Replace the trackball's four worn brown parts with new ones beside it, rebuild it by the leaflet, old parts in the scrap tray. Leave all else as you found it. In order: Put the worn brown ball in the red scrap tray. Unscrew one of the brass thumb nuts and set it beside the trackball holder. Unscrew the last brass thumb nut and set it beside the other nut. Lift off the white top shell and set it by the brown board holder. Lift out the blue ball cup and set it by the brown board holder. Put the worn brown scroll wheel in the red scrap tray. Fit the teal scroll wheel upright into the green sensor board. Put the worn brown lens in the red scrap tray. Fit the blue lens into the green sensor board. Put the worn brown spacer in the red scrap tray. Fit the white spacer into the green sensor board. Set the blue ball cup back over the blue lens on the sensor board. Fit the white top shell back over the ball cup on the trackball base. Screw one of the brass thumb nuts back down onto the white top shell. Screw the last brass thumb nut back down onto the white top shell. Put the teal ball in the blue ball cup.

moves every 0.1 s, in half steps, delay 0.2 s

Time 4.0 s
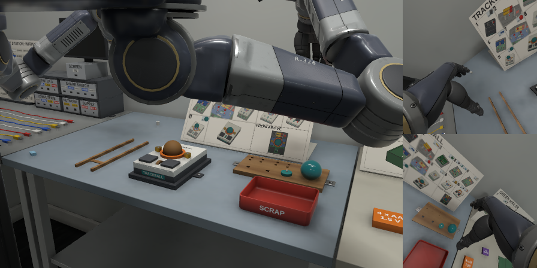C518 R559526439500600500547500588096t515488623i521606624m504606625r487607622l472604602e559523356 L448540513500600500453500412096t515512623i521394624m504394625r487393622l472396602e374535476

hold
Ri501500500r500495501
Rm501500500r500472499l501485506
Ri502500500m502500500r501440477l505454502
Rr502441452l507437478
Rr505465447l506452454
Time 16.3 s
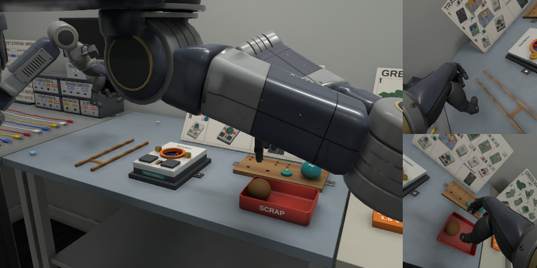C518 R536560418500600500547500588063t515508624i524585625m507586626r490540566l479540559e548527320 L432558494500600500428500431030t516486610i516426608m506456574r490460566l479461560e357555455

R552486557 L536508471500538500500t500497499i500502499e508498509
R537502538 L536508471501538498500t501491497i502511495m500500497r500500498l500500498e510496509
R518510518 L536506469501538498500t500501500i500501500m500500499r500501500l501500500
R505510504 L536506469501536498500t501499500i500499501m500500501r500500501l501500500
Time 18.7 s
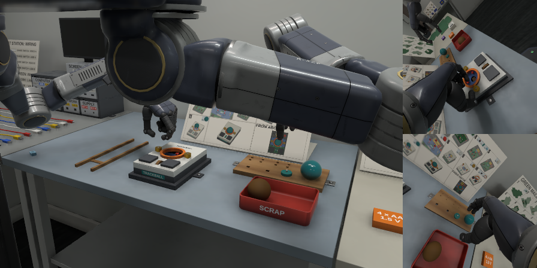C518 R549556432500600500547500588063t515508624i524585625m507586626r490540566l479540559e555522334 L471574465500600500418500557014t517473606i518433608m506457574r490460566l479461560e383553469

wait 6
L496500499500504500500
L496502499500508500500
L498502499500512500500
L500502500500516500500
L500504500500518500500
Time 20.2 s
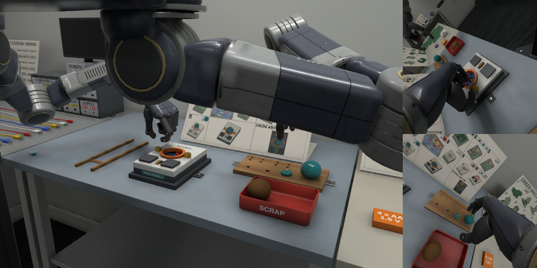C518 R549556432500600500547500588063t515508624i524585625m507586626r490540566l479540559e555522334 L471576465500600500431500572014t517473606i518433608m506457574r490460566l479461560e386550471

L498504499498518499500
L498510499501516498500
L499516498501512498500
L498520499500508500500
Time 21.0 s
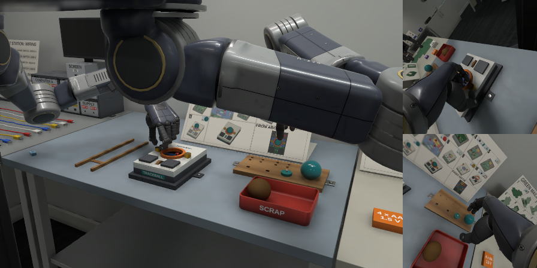C518 R549556432500600500547500588063t515508624i524585625m507586626r490540566l479540559e555522334 L471581465500600499450501586013t517473606i518433608m506457574r490460566l479461560e390551471

L499500498500582500500t500501500i500500501m500500501r500500501l500500501
L499500496500590500500t500498499i500503499m500500499r500500499l500500499e570428530
L497502495500592500500t500495499i501506498m500500497r500500497l501500498e568406531
L497500497500592500500t500500501i500499500m500500501r500500501l501500500e569400521
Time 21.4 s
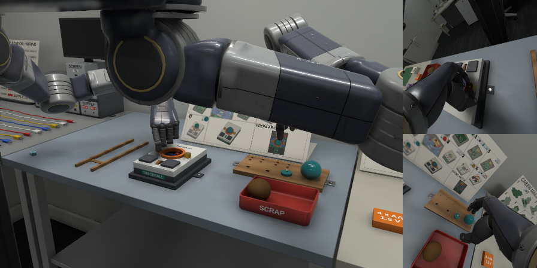C518 R549556432500600500547500588063t515508624i524585625m507586626r490540566l479540559e555522334 L471582464500600500496500600011t517472606i517434608m506457574r490460566l478461560e399545475

L497500497501588498500t500498501i500502501m500500501r500500501l500500501e570410509
L497500497501572498500t500503501i500503502e556426500
L496500499500552500500t500502500e541446496
L496500499500528500500i501505500
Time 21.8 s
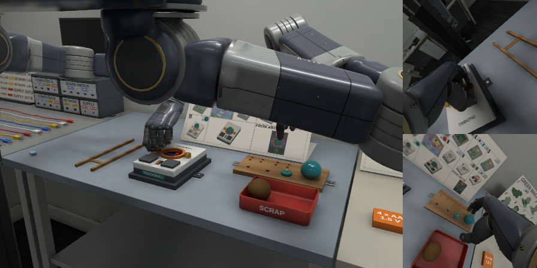C518 R549556432500600500547500588063t515508624i524585625m507586626r490540566l479540559e555522334 L471582464500600500563500578007t517470606i518438608m506457574r490460566l479461559e416521479

Lt500496499i500502498
Lt501493498i501505497m500500497r500500497l501500498
Lt501490497i501506496
Lt501492497m500500497r500500497l501499497
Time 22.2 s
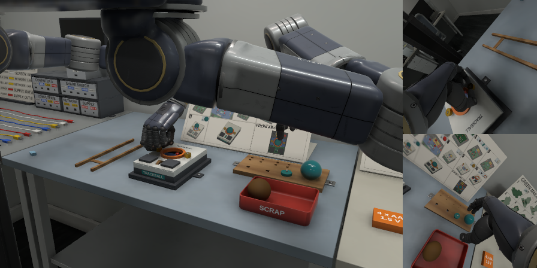C518 R549556432500600500547500588063t515508624i524585625m507586626r490540566l479540559e555522334 L471582464500600500572500569006t517469606i518440608m506457573r490460565l479461559e419517479

Lt501491497i502508496m500500497r500500497l501500497
L498500499500496500500m500500497r500500497
L498500499500476500500m500500497r500500497l500500498e491504503
L498500499500452500500i501509495m500500497r500500497l500500498
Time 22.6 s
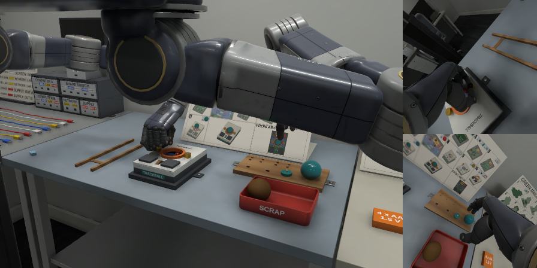C518 R549556432500600500547500588063t515508624i524585625m507586626r490540566l479540559e555522334 L471582464500600500572500570005t518468606i519440608m506457570r490460562l479461556e419517479

L498500501500424500500e442514514
L498500501498400499500m500500497r500499497l500499498e418516517
L498500501499390498500
L497500503501388498500e393520508
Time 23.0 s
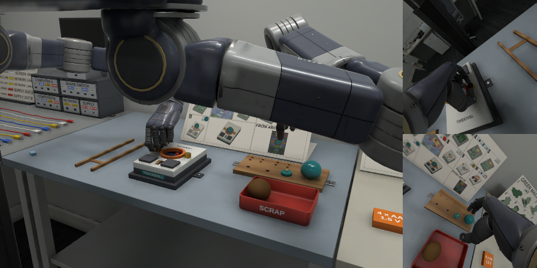C518 R549556432500600500547500588063t515508624i524585625m507586626r490540566l479540559e555522334 L471582464500600500535500594005t517468606i518440608m506457566r490460559l479461554e413519480

L497500503500388500500m500499498r499499499l500499499e389508500
L497502503500388500500
L495502503500390500500e399490488
L495500503501394498500m500499499r500498499l500499499
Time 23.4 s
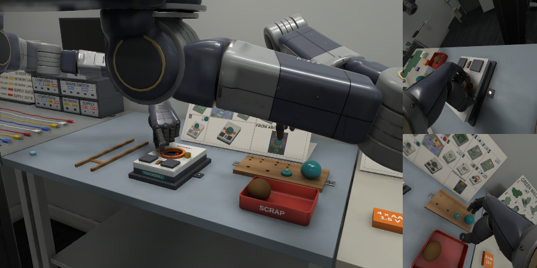C518 R549556432500600500547500588063t515508624i524585625m507586626r490540566l479540559e555522334 L471582465499600500454499589005t517468606i518440608m507456564r490459557l478459552e390522483

L496500501501412498500e448448493
L496502501501432498500
L496502501500442500500e494434500
L496502501500442500500
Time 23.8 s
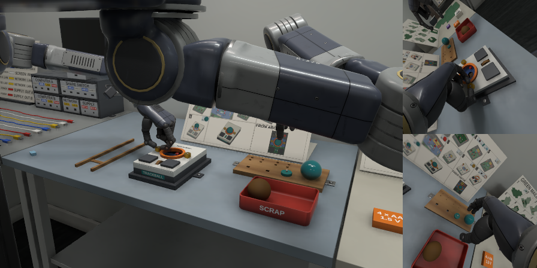C518 R549556432500600500547500588063t515508624i524585625m507586626r490540566l479540559e555522334 L471582465500600500407500537005t517468606i518440608m506455562r490457556l478458551e373516481

L494502498500444500500e498474499
L495502496500446500500e488538498
L495502496500446500500e483580495
L496502499500442500500e494596492
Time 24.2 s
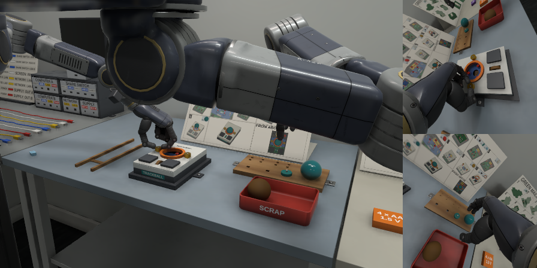C518 R549556432500600500547500588063t515508624i524585625m507586626r490540566l479540559e555522334 L471582465500600500400500496005t517468606i518440608m506455562r490457556l478458551e372505481

L496502499502426501500
L494502498502410501500
L496502499502400501500
L496502499501392502500t501493497i502508496e610560502
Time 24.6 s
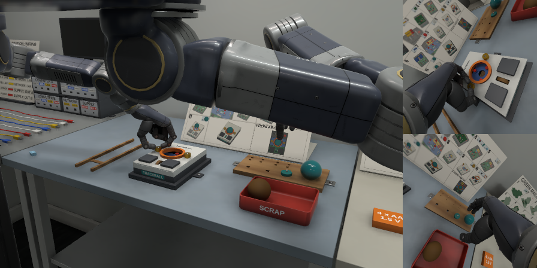C518 R549556432500600500547500588063t515508624i524585625m507586626r490540566l479540559e555522334 L470582465500600499414500448005t518468606i518439608m506455562r490457556l478458551e372522479

L497502497501404502500t500497499i500504499
L497502497502428501500t500501500i500499500
L498500499502474501500t500502500i499498500
L498500501501522502500t500503500i499497500e481484507
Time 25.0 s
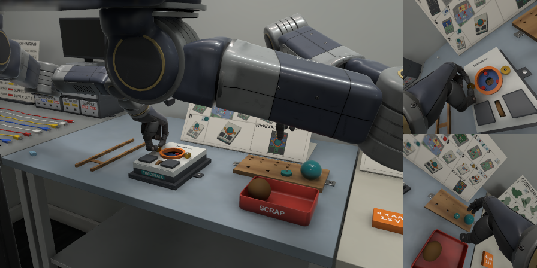C518 R549556432500600500547500588063t515508624i524585625m507586626r490540566l479540559e555522334 L470582465501600500474500403006t517468606i518439608m506455562r490457556l478458551e394537478

L498498501499564502500t500504500i499496500
L498496501500594500500i500497500e396452506
L498496499501604498500t500501500m500501503r500501502l500501501
L499496498500602500500m500501506r500503503l501502505e413436497
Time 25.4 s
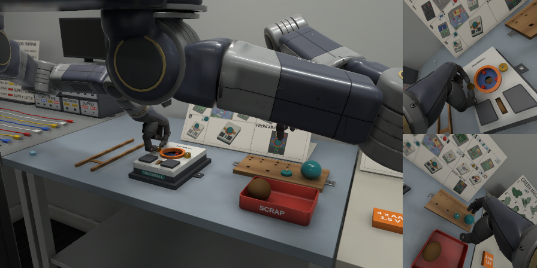C518 R549556432500600500547500588063t515508624i524585625m507586626r490540566l479540559e555522334 L470582465500600500439499421012t517472606i517435608m506455562r490457556l478458551e383531480

L501496498500594500500r500501505l500501503e443418502
L502496501499578498500m500500506r500501503l501502506e470418503
L501496502499568498500m500500506r500500502
L501496502499564498500r500499504
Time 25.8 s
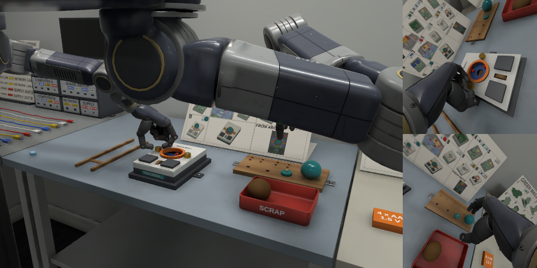C518 R549556432500600500547500588063t515508624i524585625m507586626r490540566l479540559e555522334 L470582465499600500404499472011t517472606i518435608m506456568r490459560l478460554e371520480

L501496502501562498500m500500503r500500504l500500502
L502498499501564498500
L501498496499564498500e509570497
L501498496499572498500m500500501r500501501e524582497
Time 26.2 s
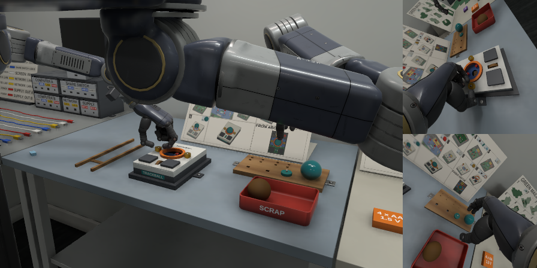C518 R549556432500600500547500588063t515508624i524585625m507586626r490540566l479540559e555522334 L471581466499600500402499519011t517472606i518435608m506456573r490459564l478461559e370511480

L499500496500590500500
L499500496502604501500r500501501
L501500496500608500500r500500501e598502515
L501500496500610500500
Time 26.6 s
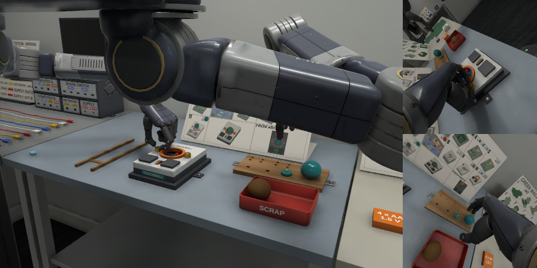C518 R549556432500600500547500588063t515508624i524585625m507586626r490540566l479540559e555522334 L471581465500600500430500571011t517472606i518435608m506456574r490460565l478461559e376525480

L499500496502612501500e615474505
L497502495502612501500t500495500i500506499e616468497
L497500497502612501500
L497502497502604501500e589476483
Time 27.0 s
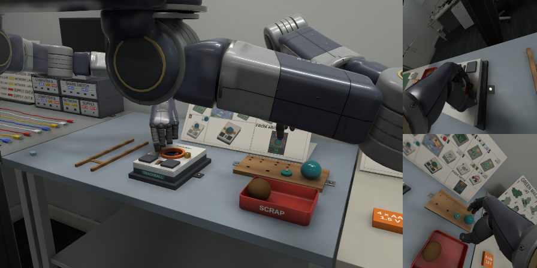C518 R549556432500600500547500588063t515508624i524585625m507586626r490540566l479540559e555522334 L471582464500600500505500600011t517472606i518435608m506456574r490460566l478461559e398524482

L496502499502582501500t500502500i500500499
L496502499502546501500t500499499i500502499m500500499r500500499
L498502501502496501500t500498498i501503498m500500497r500500497l501500498
L498502501502452501500i500503499e466504509
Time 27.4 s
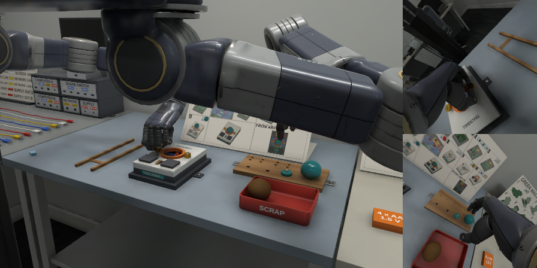C518 R549556432500600500547500588063t515508624i524585625m507586626r490540566l479540559e555522334 L471582464500600499567501574007t518470606i518439607m507456574r490460566l478461559e418519479

L497502503502416501500t500497499i500503499m500500497r500500497l501500497
L497502503502396501500m500500497r500499498l500499498e414520516
L497502503500388500500r500499498
L497502503500388500500i501504499e388518504
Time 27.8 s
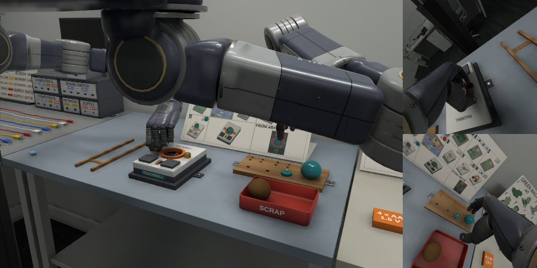C518 R549556432500600500547500588063t515508624i524585625m507586626r490540566l479540559e555522334 L471582464500600500520500598005t517468606i518440607m507456570r490460562l479461556e406521482

L497502503500388500500
L495502503500388500500e390502490
L495502503500390500500
L496502501501398498500e424470488
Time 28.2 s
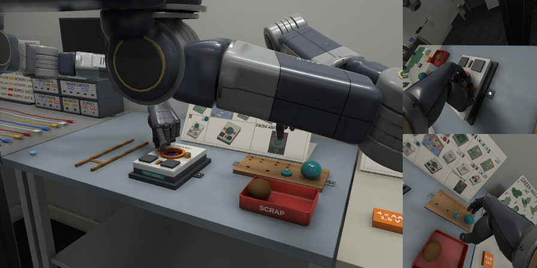C518 R549556432500600500547500588063t515508624i524585625m507586626r490540566l479540559e555522334 L471582465500600500440500580005t517468606i519439607m507456569r490459561l479460556e383524482

L496502501501414498500e452448494
L496502501500428500500
L496504499500434500500
L494504498500436500500e487494496
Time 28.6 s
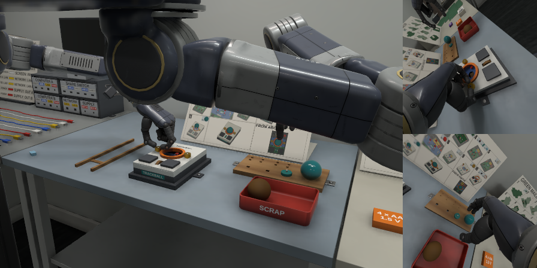C518 R549556432500600500547500588063t515508624i524585625m507586626r490540566l479540559e555522334 L471582465499600500404500527005t517468606i519439607m507456569r490459561l479460556e371514480

L495504496500436500500e486550492
R498498499 L495504496500434500500
L495504496502430501500
L497504497502418501500
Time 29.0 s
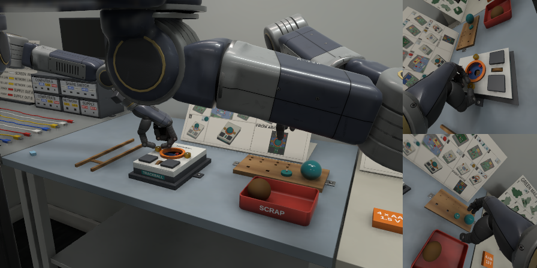C518 R549556432500600500547500588063t515508624i524585625m507586626r490540566l479540559e555522334 L470582465500600499401500485005t517468606i519439607m507456569r490459561l479460556e369516479

L497504497502406501500
L497502497500396500500t502498499i500505499m500500498r500500498l500500499e593564503
L497502497500394500500t501498499i500504499m500500499r500500499
L499504498502410501500t500499500i500501500
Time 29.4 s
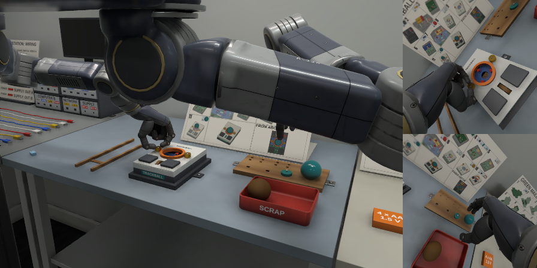C518 R549556432500600500547500588063t515508624i524585625m507586626r490540566l479540559e555522334 L470582465500600499429499429005t517468606i519439607m507456569r490459561l479460556e376529479

L499504498502438501500t499501500i500499500m500500501r500500501l500500501e571526492
L498502499502488501500t500502500i500497500
L499500502502536501500t500504500i500497500
L499498502500576500500i500497500e420460509
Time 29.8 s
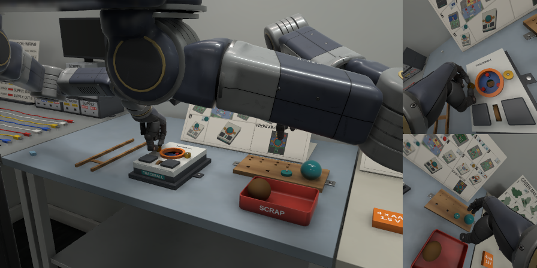C518 R549556432500600500547500588063t515508624i524585625m507586626r490540566l479540559e555522334 L470582465500600499474500403006t517468606i518438607m507456569r490459561l478460555e395538478

L498496499500598500500
L498494499501604498500e399444497
L501496498501602498500m500500503r500500502l500500501
L500496500501588498500t501500500m500500504l501501503e449420501
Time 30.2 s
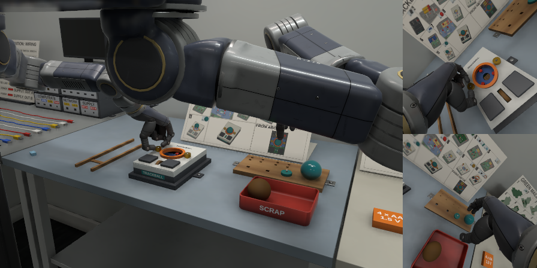C518 R549556432500600500547500588063t515508624i524585625m507586626r490540566l479540559e555522334 L470582465499600499427499431011t517472606i518436607m507456569r490459561l478460556e381531479

L500496500499574498500i499499500m500500504
L502496501499566498500m500500503r500500502
L502496501499564498500i499499501r500500502l500500501
L500498500501564498500l500500501
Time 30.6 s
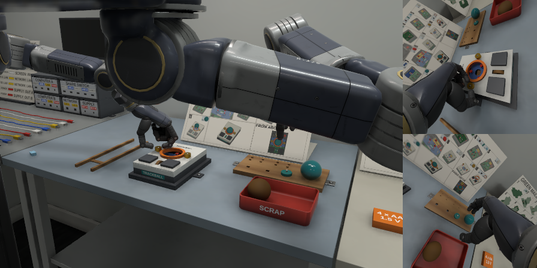C518 R549556432500600500547500588063t515508624i524585625m507586626r490540566l479540559e555522334 L470582465499600500401499487011t517472606i518435607m507456573r490459563l479461558e370516480

L500498500501564498500r500501502e510516503
L501498496499566498500
L501498496499580498500e538538507
L501500496500594500500
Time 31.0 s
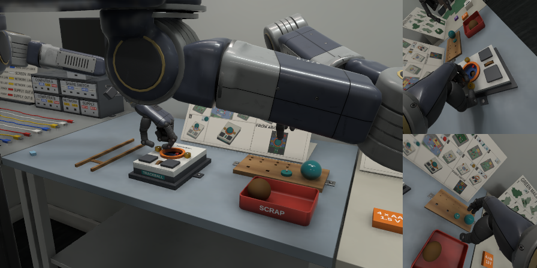C518 R549556432500600500547500588063t515508624i524585625m507586626r490540566l479540559e555522334 L471581466500600500406499534012t518472606i517434608m507456574r490460566l479461559e371514480

L501498496500602500500
L500498494500608500500e601508512
L500500494500612500500
L499502496502612499500e617486500
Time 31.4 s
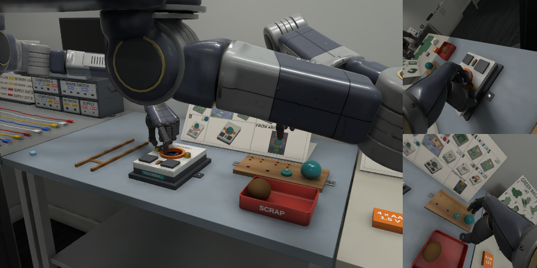C518 R549556432500600500547500588063t515508624i524585625m507586626r490540566l479540559e555522334 L471581465500600499451501587012t518472606i517434608m507456574r490460566l479461559e383522482

L497502495502612501500
L497502497502612501500i500501500e605480484
L496502499502596501500t500495501i501505500
L496502499502574501500
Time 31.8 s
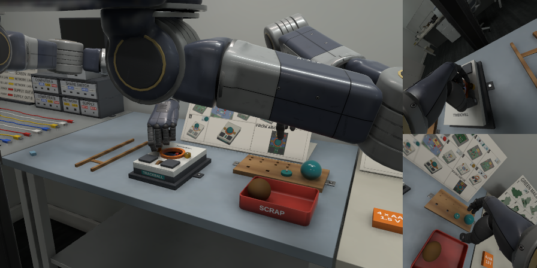C518 R549556432500600500547500588063t515508624i524585625m507586626r490540566l479540559e555522334 L471582464501600499532501595012t518472606i517434608m507456574r490460566l479461559e406520482

L496502499502546501500t500496500i501506499e534488489
L496500499502520501500t500502499i500501499
Lt500499498i500503498m500500499r500499499l500500499
Lt500496497i501505497m500500497r500500497l500500497
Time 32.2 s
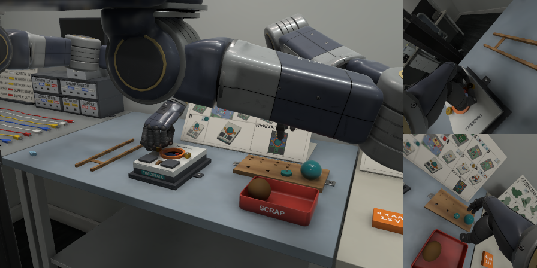C518 R549556432500600500547500588063t515508624i524585625m507586626r490540566l479540559e555522334 L471582464500600499572500570006t518469607i518439608m507456574r490460566l479461559e419517478

Lt500498499i500503499l501500497
L498500499500484500500t500498499i500504499m500500497r500500497
L498500499500462500500t500498500m500500497r500500497l501499498
L498500501501434498500i501503499m500500497l500500498e456510514
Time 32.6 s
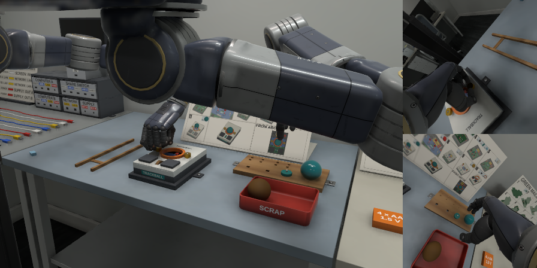C518 R549556432500600500547500588063t515508624i524585625m507586626r490540566l479540559e555522334 L471582464500600500569500572005t518468606i518439607m507456571r491460563l479461557e419517479

L499500502500408500500t500498499m500500497r500500497l500500498
L499500502500392500500i501504498m500500497l500500498e406518515
L497502503500388500500t500497499i500505498m500500497r499499497l500499498
L497502503500388500500t500497498m500500497l500499498e389518502
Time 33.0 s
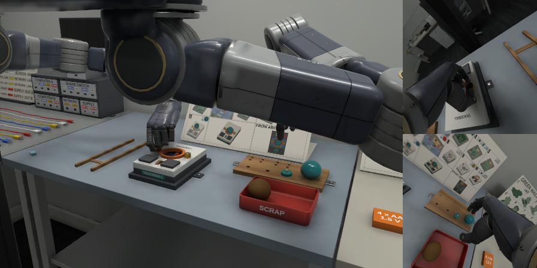C518 R549556432500600500547500588063t515508624i524585625m507586626r490540566l479540559e555522334 L471582464500600500513500599005t518468606i519439608m507456567r491460560l479460554e404520482

L497500503500388500500t501496498i501506497r500499498e387506495
L497500503501390498500i501507497m500499498r500499498l500499498
L495502503501392498500e406482486
L496500501499404498500r500499499l500499499e434454491
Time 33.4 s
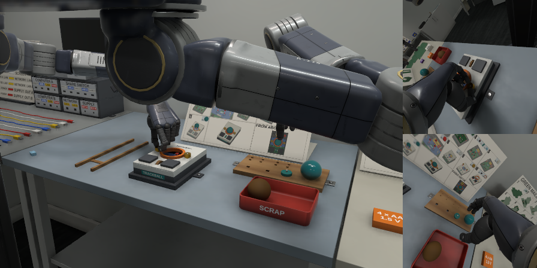C518 R549556432500600500547500588063t515508624i524585625m507586626r490540566l479540559e555522334 L471582465499600500444499583005t518468606i518439608m507456564r490459558l479459552e387522482

L496500501500424500500r500499499
L496502501500438500500e485438500
L496502499500442500500
L494502498500444500500e500456500
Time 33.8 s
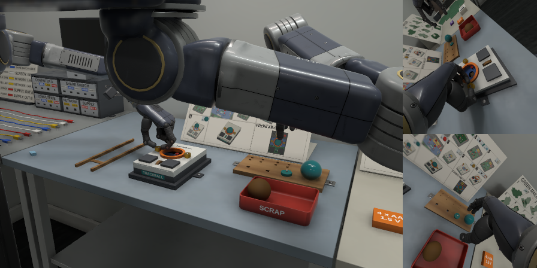C518 R549556432500600500547500588063t515508624i524585625m507586626r490540566l479540559e555522334 L471582465500600500403500526006t518468606i518439608m507455563r490458556l478458551e372510481

L495502496500444500500e490518499
L495502496500444500500e485566495
L497502497500442500500e492592493
L497502497501430502500e514594496
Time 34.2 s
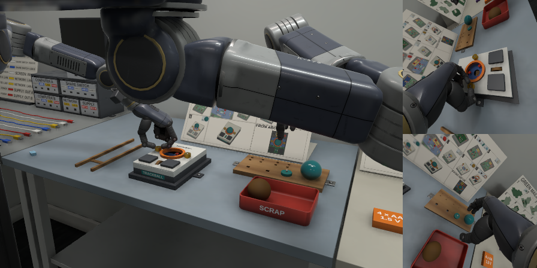C518 R549556432500600500547500588063t515508624i524585625m507586626r490540566l479540559e555522334 L471582465500600499401500489006t518468606i518439608m507455563r490458556l478458551e371507480

L497502497501414502500
L497502497502402501500
L497502497502394501500e599564503
L497502497500400500500t500498499i501504498
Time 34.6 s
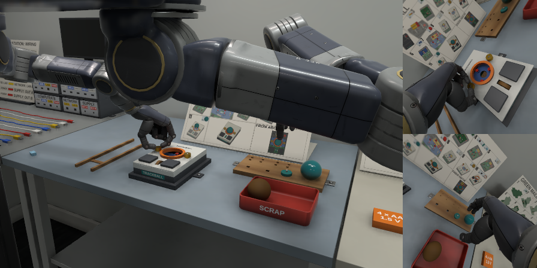C518 R549556432500600500547500588063t515508624i524585625m507586626r490540566l479540559e555522334 L470582465500600499422500437006t518468606i518439608m507455563r490458556l478458551e374525479

L497502497501420502500t500499500i500501500e590536494
L496502499501458502500t500501500i500499500
L498500499501508502500t500503500i499497500
L498498501501554502500t500504501i499496500
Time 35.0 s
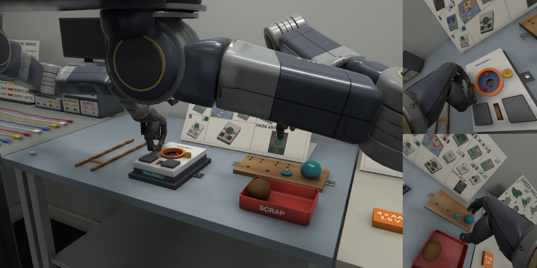C518 R549556432500600500547500588063t515508624i524585625m507586626r490540566l479540559e555522334 L470582465501600500476500403006t518468606i518439608m507455563r490458556l478458551e395537478

L498498501499588502500t500503500e406458507
L498498501500602500500i500498500m500501504r500500503l500501503e393444501
L498496499500602500500m500501507r500501504
L499496498500596500500m500502507r500503505l501502506e432430498
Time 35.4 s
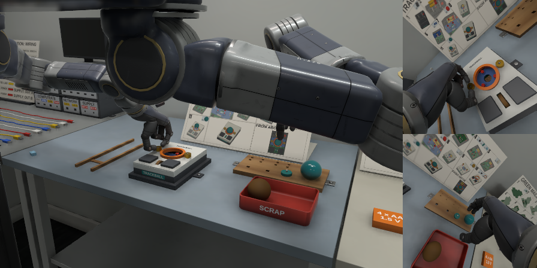C518 R549556432500600500547500588063t515508624i524585625m507586626r490540566l479540559e555522334 L470582465499600500428499430012t518472606i517435608m507455564r490458557l478459551e379529480

L500496500499584498500m500500506r500501506e462420501
L501496502499570498500m499500504l500500503
L501496502499564498500r500499503l500500502
L500498500501564498500m500500502r500500502l500500502
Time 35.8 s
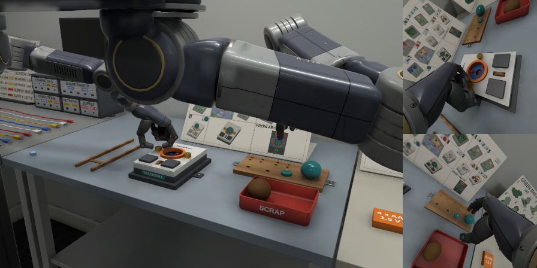C518 R549556432500600500547500588063t515508624i524585625m507586626r490540566l479540559e555522334 L470581465499600500401499486011t518472606i518435608m507457572r490460564l479460557e370514480

L500498500501564498500m500500501
L502498499499564498500e511554499
L501498498498568499500e524580497
L499500496500584500500
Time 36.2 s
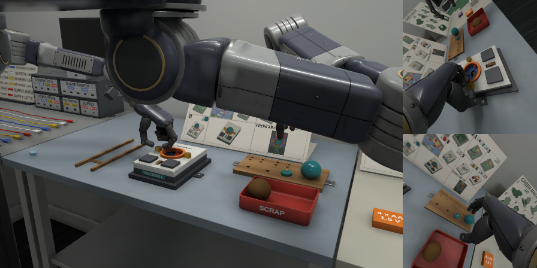C518 R549556432500600500547500588063t515508624i524585625m507586626r490540566l479540559e555522334 L471581465500600500404500527011t518472606i518434608m506457574r490460565l479460559e370513480

L499500496500598500500
L501500496501608498500e595504516
L501500496502612499500
L499500496502612501500e615478507
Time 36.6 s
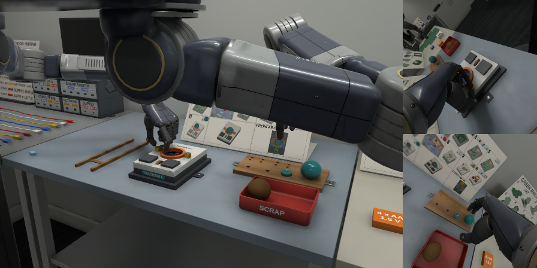C518 R549556432500600500547500588063t515508624i524585625m507586626r490540566l479540559e555522334 L471581465500600499440501580011t518472606i518434608m506457574r490460566l479460559e380526480

L497500495502610501500t500496501i501505500e615466501
L497502497502610501500
L497502497502608501500t500496500i501505500e599478484
L496502499502588501500t500500499i500501499
